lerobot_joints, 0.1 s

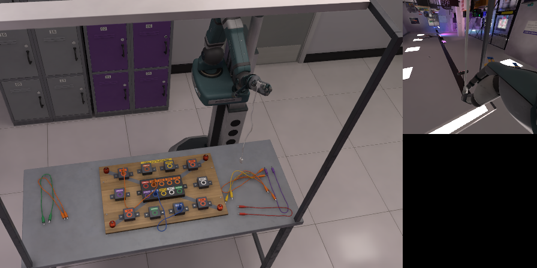R joints -95 4 120 -72 -126, 46 556 684, 45 45 78, -71 71 0, 5, tips 13 33 124, 16 61 125, 7 45 65. Torso joints 744. Base. Camera 654 1673 1846, -22 -60 -77, -97 22 10
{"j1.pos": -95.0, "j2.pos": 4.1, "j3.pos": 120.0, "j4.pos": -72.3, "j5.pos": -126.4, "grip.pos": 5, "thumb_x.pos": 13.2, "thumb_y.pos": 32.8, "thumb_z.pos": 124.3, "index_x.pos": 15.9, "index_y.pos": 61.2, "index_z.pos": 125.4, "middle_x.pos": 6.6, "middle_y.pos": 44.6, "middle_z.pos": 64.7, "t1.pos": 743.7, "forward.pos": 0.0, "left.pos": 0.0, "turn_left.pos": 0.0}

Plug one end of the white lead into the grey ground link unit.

{"j1.pos": -95.0, "j2.pos": 4.1, "j3.pos": 120.0, "j4.pos": -72.3, "j5.pos": -126.4, "grip.pos": 0, "thumb_x.pos": 13.6, "thumb_y.pos": 37.8, "thumb_z.pos": 123.1, "index_x.pos": 16.6, "index_y.pos": 55.8, "index_z.pos": 124.0, "middle_x.pos": 6.6, "middle_y.pos": 44.7, "middle_z.pos": 64.9, "t1.pos": 743.7, "forward.pos": -37.8, "left.pos": 0.0, "turn_left.pos": 0.0}
